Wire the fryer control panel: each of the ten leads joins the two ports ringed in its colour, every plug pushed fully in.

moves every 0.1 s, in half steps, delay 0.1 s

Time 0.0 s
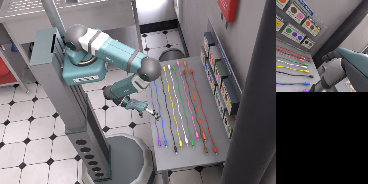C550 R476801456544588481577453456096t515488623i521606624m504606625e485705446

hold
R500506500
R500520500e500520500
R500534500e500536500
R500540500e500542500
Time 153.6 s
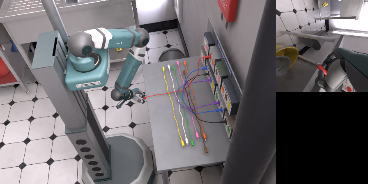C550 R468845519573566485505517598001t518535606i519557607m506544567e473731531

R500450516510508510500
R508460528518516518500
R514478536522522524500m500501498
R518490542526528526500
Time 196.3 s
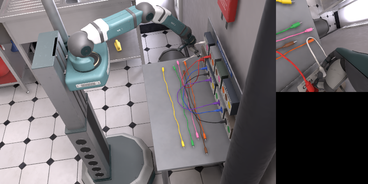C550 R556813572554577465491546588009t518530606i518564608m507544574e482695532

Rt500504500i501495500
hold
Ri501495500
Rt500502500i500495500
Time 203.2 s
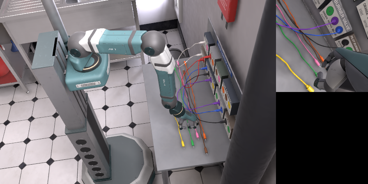C550 R525824443488595473599514507009t517530606i518564607m507543574e491681458

R520526428504526494500
R512514460502514496500
hold
hold
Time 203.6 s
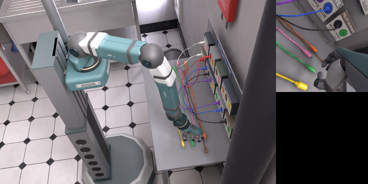C550 R529829430488597479599511491009t517530606i518564607m507543574e489689449

hold
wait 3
R502500500
hold
hold
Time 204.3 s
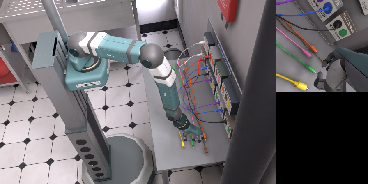C550 R529829430488597478599511491009t517530606i518564607m507543574e489689449

hold
R500522510500498500500
R500542520500496500500
R500544518498496498500
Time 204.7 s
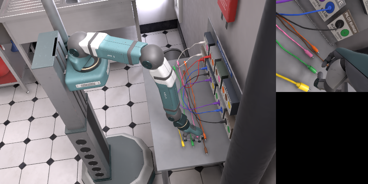C550 R529833432488597478599511492009t517530606i518564607m507543574e489690449

R500536512498496498500
R498530506500498500500
R500522502
R500514502
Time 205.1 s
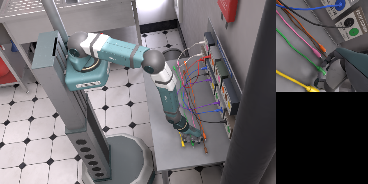C550 R529840434489597477599510494009t517530606i518564607m507543574e490698451

hold
hold
Rt500504500i500496501
hold
Ri500496501
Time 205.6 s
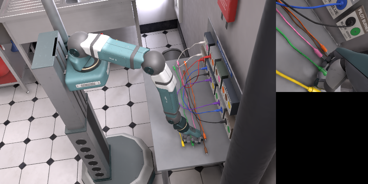C550 R530841434489597477599510494006t517532606i518562607m507543574e490700451

Rt500502500i500495500
Rt500502500
Rt500498500i500499500
Rt501502498i501497498m500500499
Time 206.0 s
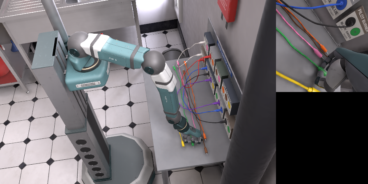C550 R530841434489597477599510494002t517534606i518558608m507543574e490700451

Rt501505497i501495497m500500497
Rt501507497i501494497
Rt500507497i501493497m500500497
Rm500500497
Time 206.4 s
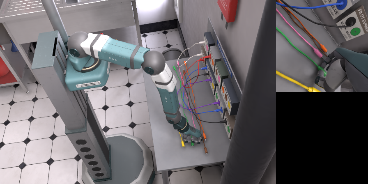C550 R530841434489597477599510494001t518534605i518558607m507543571e490700451

Rm500500497
Rm500500497
R498498500
R496472504500498502500m500500497
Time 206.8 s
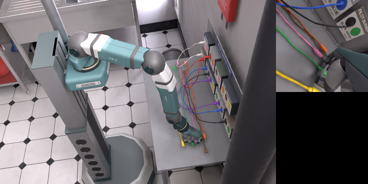C550 R530841434489597477599510494001t518535605i518558607m507543568e490700451

R496442510498494502500t500505498m500500497
R494418514494484506500i501494497
R492406518490474512500t500504499i501495498m500501498
R492404522488466518500t500505498i501494497
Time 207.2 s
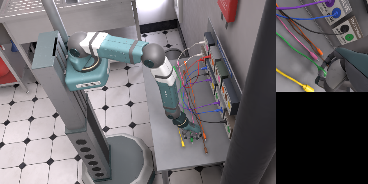C550 R529830436488596474599512500001t518535606i518558608m507543564e490689452

R494410528486458522500m500501499
R504428536486454520500t500506497i501493496
R514448544486452520500t501507497
R522464550488450518500
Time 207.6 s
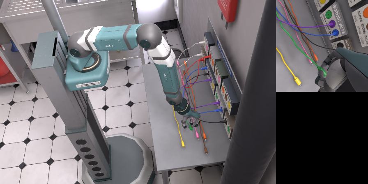C550 R528811441486591461593526527002t518535606i518558608m507545563e488669458

R528474554488450518500t500506498i501493497
R530484558488450516500t500505498i501494497
R534490562490450514500t500503499i501496498
R538496564490450514500m500500501
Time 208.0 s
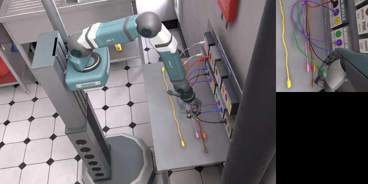C550 R533805452492585448572541556002t518535606i518558608m507545563e489664467

R540500566490450514500i501495497
R540502568490450512500t500504498
R540504570490450512500t500505498i501494497
R542504570492450512500t500506497i501493496m500500499
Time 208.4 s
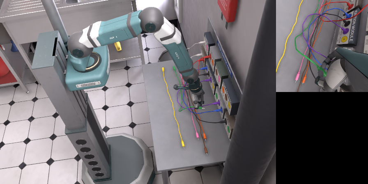C550 R544804468507580440537553576002t518535606i518558608m507545564e492668480

R544506570492450512500t500507497
R544516568492452510500i502492495
R542528562494456510500
R536542544496470506500
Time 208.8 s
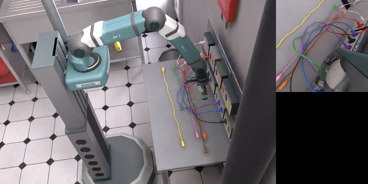C550 R553806481521578441507559580002t518535606i518558608m507545563e494674487

R526546524498484502500
R512530508
R502510502500498500500
Ri501493496
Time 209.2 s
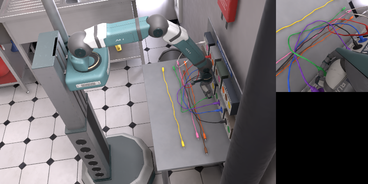C550 R559814487527577442492561579001t518535606i519557608m507545563e496686491

Rt500504498i500495497
R502500500t500503499i500496498
R506498500502506498500m500500501
R508496500502510498500
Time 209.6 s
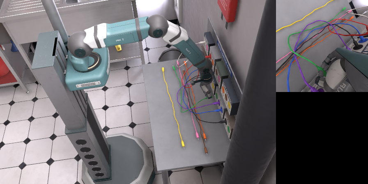C550 R559814487527577442493561579002t518535606i518558608m507545563e496686491

R510496502502510498500
R512498502502510498500
R510498500
R510500500
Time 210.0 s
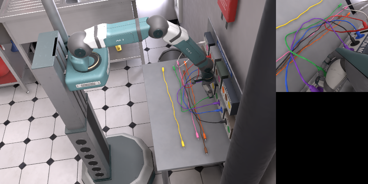C550 R561814487524578442499560580002t518535606i518558608m507545564e496687491

hold
hold
R502498500
hold
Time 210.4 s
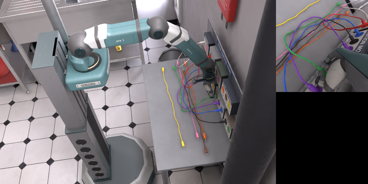C550 R562814487523578442500560580002t518535606i518558608m507545564e496688491

hold
hold
hold
R502498502
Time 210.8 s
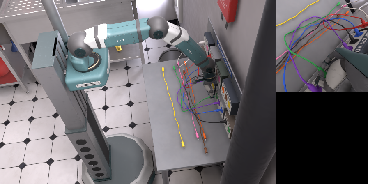C550 R562814487524578442500560580002t518535606i518558608m507545564e496688491

hold
R502498502
R502498502500494492500
R502498502498488482500
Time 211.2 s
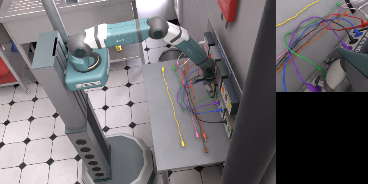C550 R562813488524578442500560580002t518535606i518558608m507545564e496688491

R500498500498482476500
R500500500496480476500t500503499i501495497
R500500500496482476500
R498500500494482476500m500500501
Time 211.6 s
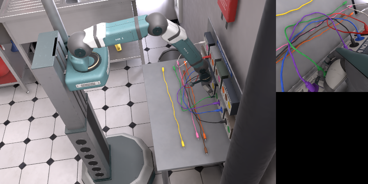C550 R563813488542571444500562579002t518534607i519558608m507545564e495683491

R498500500496486484500
hold
R500500500
hold
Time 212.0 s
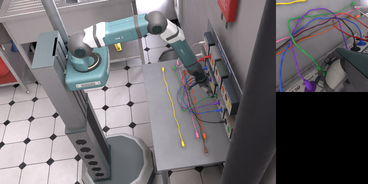C550 R564813488555564447500564577002t518534607i519558608m507545565e495682491

Rt500504498
R502500500t500506497i501493496m500500499
R504500500498498502500
R506498498498496502500t500507497i501492496
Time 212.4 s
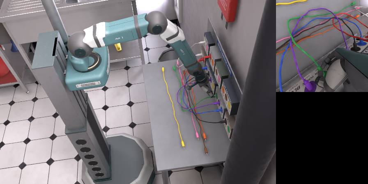C550 R564813488555564447499564577002t518534607i518558608m507545564e495682491

R508498498498496502500t501509496i502491495m500500499
Rt501506497i501495498
Rt500504498i500497499
Rt499498502i499501503m500499505
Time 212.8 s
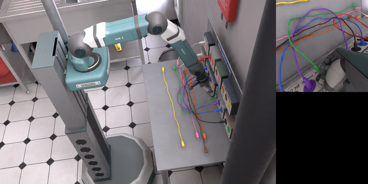C550 R565813488556564447497565576000t518540604i520551605m507545563e495682491

Rt500501502i500500502m499499511
Rt500503502i500499502
hold
Rt500504498i500496498
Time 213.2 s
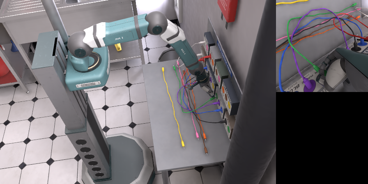C550 R565813488555564447497565576000t518540607i519552608m506543573e495682491

Rt500502498i500497498m500500498
Ri501497498m500500497
Ri500498499
Rt500497500i499504500m500500501
Rt500492501i498510500m500500502
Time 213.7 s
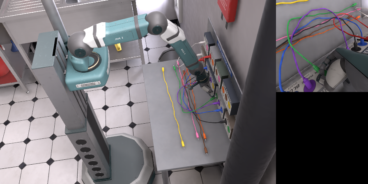C550 R565813488556564447497565576000t517540607i519551608m506544571e495682491

Rt500490500i498512500m500500502
Ri499508500m500500502
hold
R496500500
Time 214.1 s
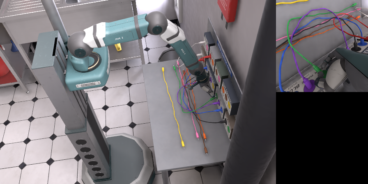C550 R565813488556564447497565576008t517530606i518563608m506543574e495682491

R492500498
R488500498
R486500498
R486500498
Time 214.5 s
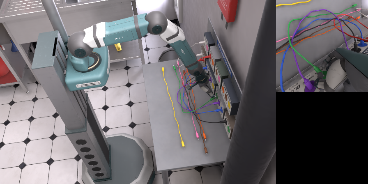C550 R563813488556564447497565576009t517530606i518564608m506543574e495681491

R488500498
R492500500
hold
hold
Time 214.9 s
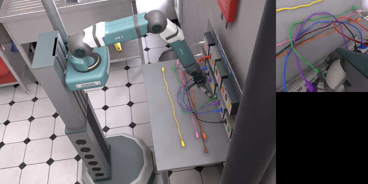C550 R561813487556564447497565576009t517530606i518564608m506543574e495680491

hold
R504504496
R508508494498498502500
R510512492
R512512492498498502500
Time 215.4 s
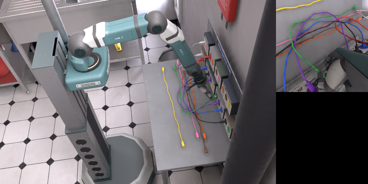C550 R562814487556564447496566575009t517530606i518564608m506543574e495682491

R510512492498496504500
R510510494
R506506496
R502502498500500500500
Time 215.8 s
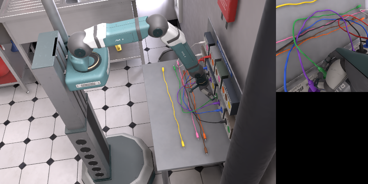C550 R564816485555565447493566574009t517530606i518564608m506543574e496686490

hold
Rt501505500i501495500
hold
Rt500504500i500495500
Rt500502500i500495500
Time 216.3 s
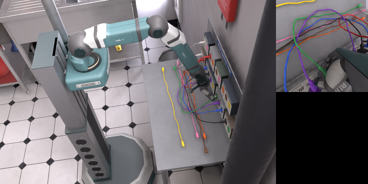C550 R564816485555565447493566574004t518533607i518560608m506543574e496686490

Rt500499499i500498499
Rt501502497i501496497m500500498
Rt500506496i501494496m500500497
Rm500500497
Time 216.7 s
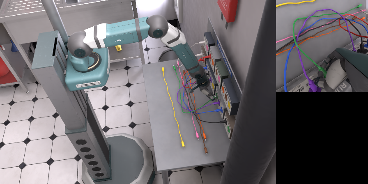C550 R564816485555565447493566574003t518533606i518558607m506543574e496686490

Rt500507497i501493497m500500497
Rm500500497
Rt501507498m500500497
Rm500500497
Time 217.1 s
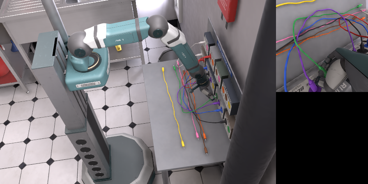C550 R564816485555565447493566574001t518535605i519557607m506544570e496686490

Rm500500497
R500496502
R498494504m500500497
R498492506
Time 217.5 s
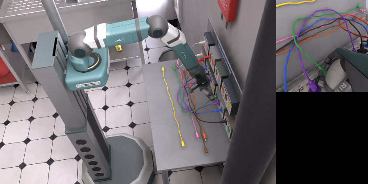C550 R564816485555565447493566574001t518535606i518557607m506544566e496685490

R498490506
R498490508m500501499
R498492508500500500500
R498492506
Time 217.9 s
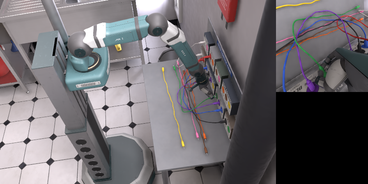C550 R563814487555565448493566575001t518535606i518557607m506544564e496683491

R502494504
R504496502
hold
R502498500
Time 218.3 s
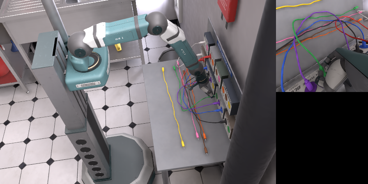C550 R563813487555565448493566575001t518535606i518557608m506545563e495682491

hold
hold
R502498500500500500500t500510495i502489494
R506498500498496502500t502518489i504482487m500500501
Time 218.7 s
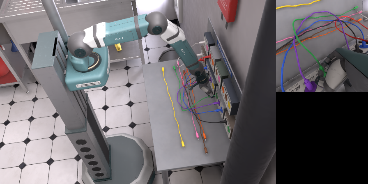C550 R563813487555565448493566575001t518535606i518557608m506545563e495682491

R510498500496494504500t503525483i506476481
R514498500496494506500
R516498500496494506500t503526483i506475480m500500499
R516496500498494504500t503525483
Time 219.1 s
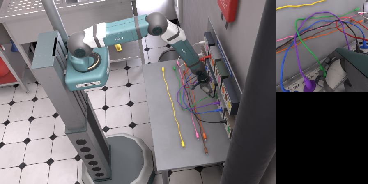C550 R565813487555566449488567573000t518536605i519557608m506545564e496683491

R518494502498494504500
R520496502498496504500
R522496502498496502500
R518494502
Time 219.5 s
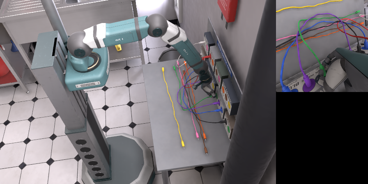C550 R566813487554567450482568571000t519537605i519557608m506545563e496685491

hold
hold
R512496502t501516491i504482488
R508498500t500504498i501495498
R504498500500500500500t500498500i500501500
